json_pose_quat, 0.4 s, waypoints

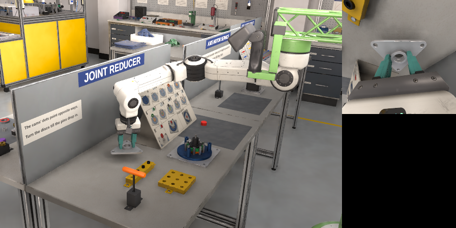R 923 215 909, 13 -17 -98, 80 61 0, 43. Base. Camera 363 1418 1570, 27 -89 -36, -95 -31 4
{"arm": {"position": [0.923, 0.215, 0.909], "rotation": [0.094, 0.441, 0.891, -0.047], "gripper": 0.043}, "base": [0.000, 0.000, 0.000]}

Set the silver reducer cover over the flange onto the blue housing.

{"arm": {"position": [0.792, 0.147, 0.992], "rotation": [0.095, 0.349, 0.932, -0.036], "gripper": 0.033}}
